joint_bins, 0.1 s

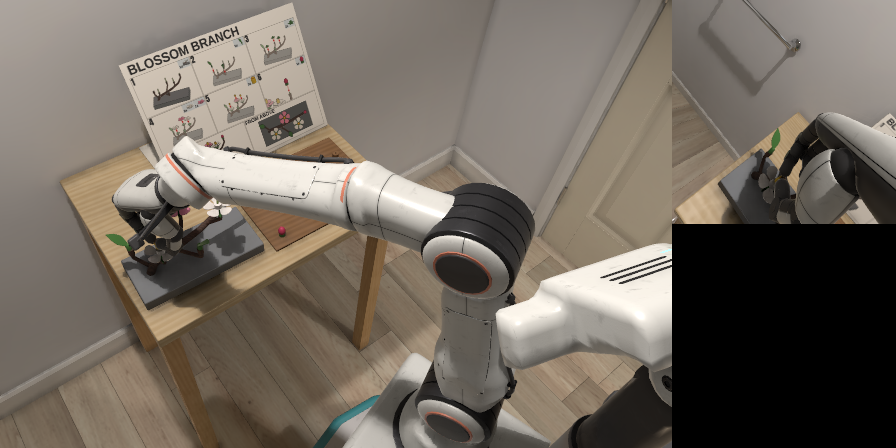R joints -8 4 107 -21 39 4, 645 80 133, -1 -3 -100, 100 1 -2, 0, tips 24 50 155, 27 77 158, 9 63 92, -15 60 82, -31 59 75. Torso joints 346. Base. Camera 44 412 997, 34 -52 -79, -80 -59 4

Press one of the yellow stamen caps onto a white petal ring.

128 128 129 128 127 128 0 128 128 128 128 128 128 128 128 128 128 128 128 128 128 128 128 128 128 128
